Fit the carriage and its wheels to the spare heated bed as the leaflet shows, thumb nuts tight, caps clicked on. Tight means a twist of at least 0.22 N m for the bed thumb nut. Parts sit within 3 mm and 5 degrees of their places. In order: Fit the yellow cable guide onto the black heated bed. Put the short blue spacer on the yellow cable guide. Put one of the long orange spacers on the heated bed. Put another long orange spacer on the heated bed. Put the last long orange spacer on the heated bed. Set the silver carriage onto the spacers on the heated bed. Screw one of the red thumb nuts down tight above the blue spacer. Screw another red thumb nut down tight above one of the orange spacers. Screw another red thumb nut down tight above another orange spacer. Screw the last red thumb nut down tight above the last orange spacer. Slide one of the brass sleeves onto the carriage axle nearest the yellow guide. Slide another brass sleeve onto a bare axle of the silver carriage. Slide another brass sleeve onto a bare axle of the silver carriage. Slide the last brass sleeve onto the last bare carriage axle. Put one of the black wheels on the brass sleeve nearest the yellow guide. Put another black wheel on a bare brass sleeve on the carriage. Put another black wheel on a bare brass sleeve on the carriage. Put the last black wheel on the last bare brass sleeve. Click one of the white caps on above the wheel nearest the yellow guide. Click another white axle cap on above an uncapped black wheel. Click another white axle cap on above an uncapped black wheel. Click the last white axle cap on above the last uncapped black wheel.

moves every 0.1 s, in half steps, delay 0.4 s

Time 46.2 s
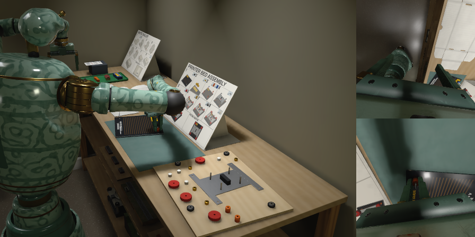C525 R476687605500600500411500454015e493624536 L357631664500600501594499533110e288579644

R500500500
hold
hold
hold
R500472497
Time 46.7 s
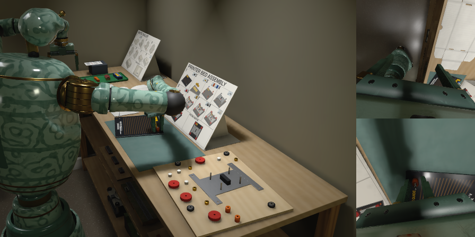C525 R476687605500600500411500454028e493624536 L357631664500600501594499533110e288579644

R502446493500500500522
R511440470
R523450442
R535470417
R542490403
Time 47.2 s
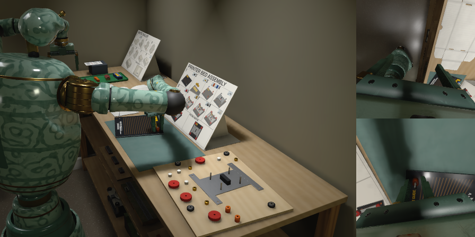C525 R476683605500600500411500454028e494621535 L357631664500600501594500533110e288579644

R543498398
R543500398
R543500395
R543502395
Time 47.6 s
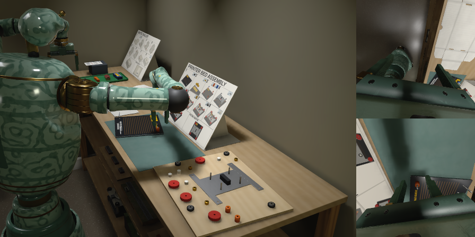C525 R482675592500600500411500454050e497616518 L357631664500600501594499533110e288579644

R544502396
R543500398
R543500398
R543500398500502500500
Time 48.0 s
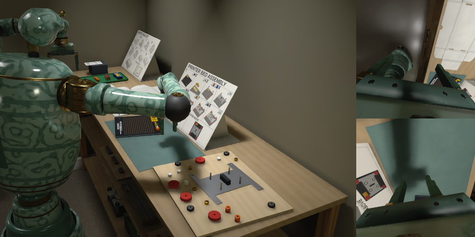C525 R491675569500600501411500454050e495614494 L357631664500600501594499534110e288579644

R543500398
R543500398
R544500399e452488439
R544498399e453492446
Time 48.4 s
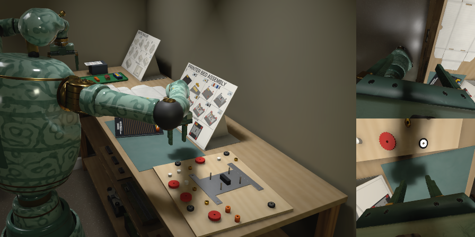C525 R501675547500600501411500454050e487610474 L357631664500600501594499534110e288579644

R544498399
R544500396
R544500399
R544500399e470492476
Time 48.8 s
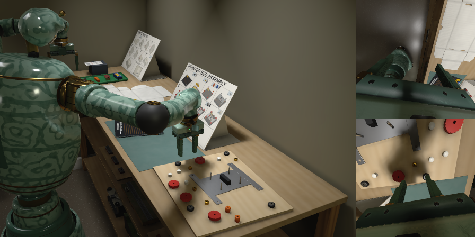C525 R510675525500600501411500455050e476607460 L357631664500600501594499534110e288579644

R544500399499502498500e472496479
R544500399e480496485
R543500398e488496492
R544500399e495498497
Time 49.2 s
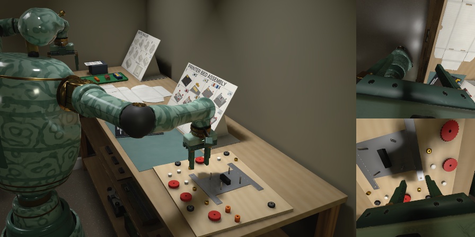C525 R520675503500600501411500455050e468604453 L357631664500600501594499533110e288579644

R542500403e504502502
R538502411
R531508431
R520514455
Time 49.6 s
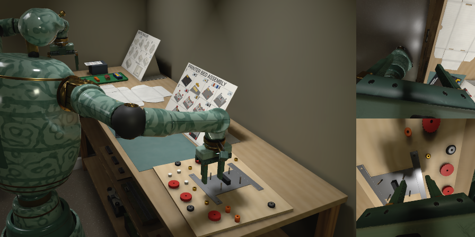C525 R529675481500600500410500455050e465604451 L357631664500600501594499533110e288580644

R511512478
hold
hold
hold
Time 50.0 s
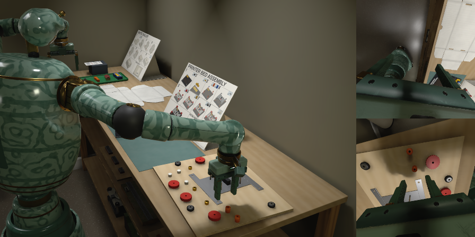C525 R536676463500600500410500455050e467604452 L357631664500600501594499533110e288579644

hold
hold
hold
R499512496500500500478
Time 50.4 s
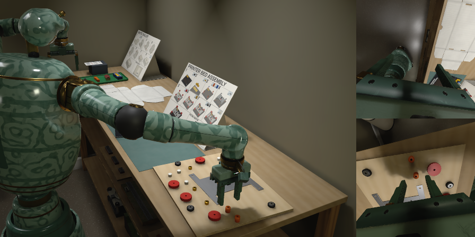C525 R537677462500600500410500456050e468605453 L357631664500600501594499534110e288579644

R499524493
R499532496
R499532498
R500524500
R500516500
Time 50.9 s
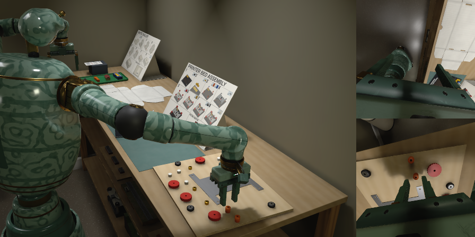C525 R537680461500600500410500456028e468605453 L357631664500600501594499533110e288579644

hold
hold
hold
R499500498500500500472
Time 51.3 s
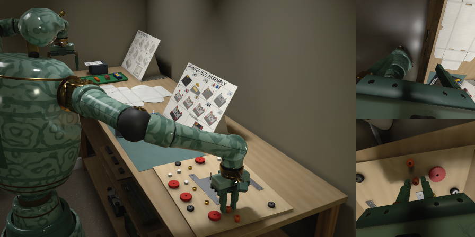C525 R537686461500600500410500455028e469607454 L357631664500600501594499533110e288579644

hold
hold
hold
hold
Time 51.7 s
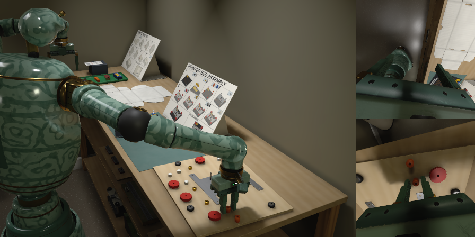C525 R537686461500600500410500455015e469607454 L357631664500600501594499534110e288579644

hold
R498474501e492500494
R497448505e487488490
R489434527
R481438555
R471462578
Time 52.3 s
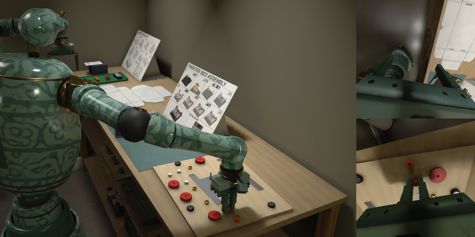C525 R537684461500600500411500455015e468607453 L357631664500600501594500533110e288579644

R465486593
R461498600e500504500
R456500601e505508503
R453498601e512508508
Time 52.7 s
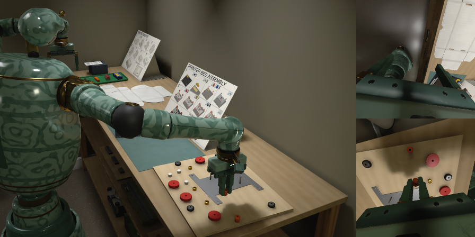C525 R533672472501600499410500456015e465602451 L357631664500600501594499534110e288579644

R452498599e519508513
R451500598e521506516
R450500596e526506522
R447500596e530514524
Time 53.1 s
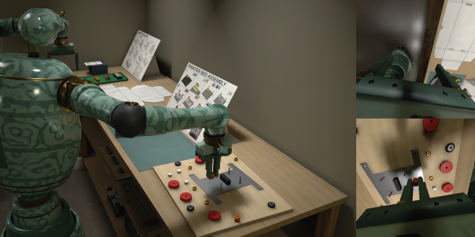C525 R524672493501600499410500456015e466603452 L357631664500600501594500533110e288579644

R443498594
R443498591
R440500588
R439500589
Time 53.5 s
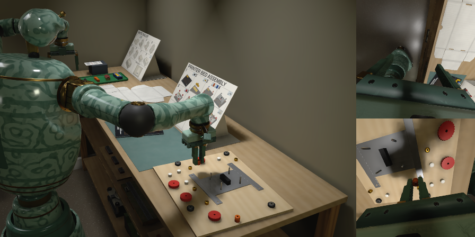C525 R514672514500600500410500456015e472605456 L357631664500600501594500534110e288580644

R436500586
R433498586
R431498583
R430498581
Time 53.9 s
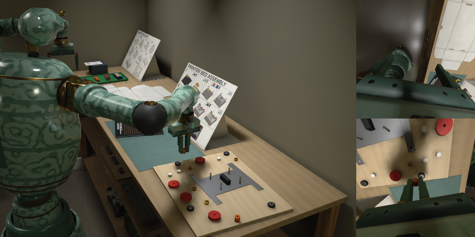C525 R501672534501600500410500456015e480607465 L357631664500600501594500533110e288579644

R430500579
R427500578
R424498578e530518602
R422498575e522516609
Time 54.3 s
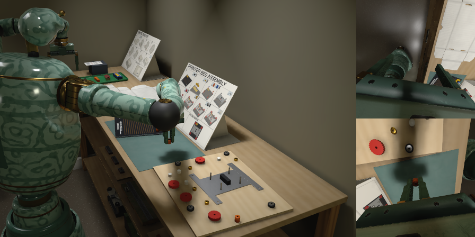C525 R486672552501600500410501456015e490611480 L357631664500600501594500533110e288579644

R422498572e515514607
R421500571
R418500570
R415498567
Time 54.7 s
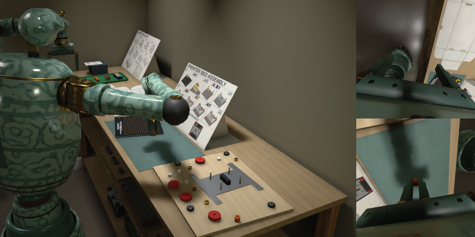C525 R470672569501600500410500456015e496616502 L357631664500600501594500533110e288579644

R416498564
R417500560
R424504555
R442510540
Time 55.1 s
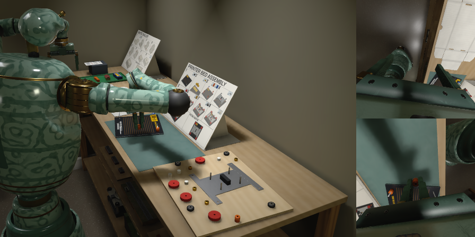C525 R452672585500600500410500456015e496619528 L357631664500600501594500533110e288579644

R464516525
R483514511
hold
hold
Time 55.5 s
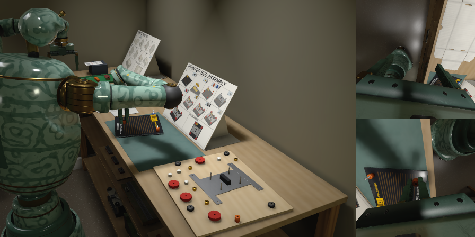C525 R436673596501600500410500456015e489622548 L357631664500600501594500533110e288579644

hold
hold
hold
hold
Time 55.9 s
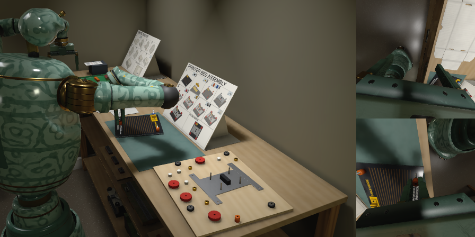C525 R434675598500600501410500456015e488623550 L357631664500600501594499533110e288579644

R500504500
R498510501
R497512500
R499508498
R500508500
R500510500
R500508500
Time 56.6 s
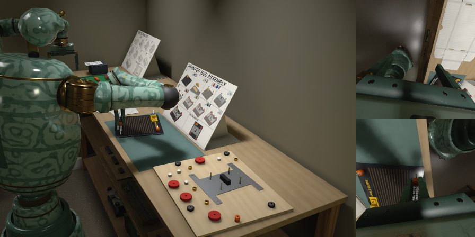C525 R434676598500600500410500456015e488624550 L357631664500600501594499534110e288579644

hold
hold
hold
R500514497
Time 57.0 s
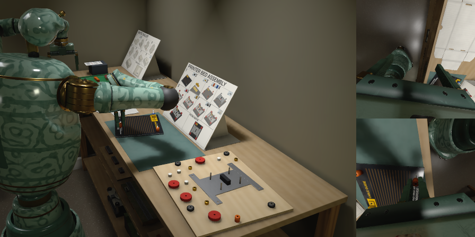C525 R434679598500600500410500455015e487625550 L357631664500600501594499533110e288579644

R500528500
R500532500
R500528500
R500520500
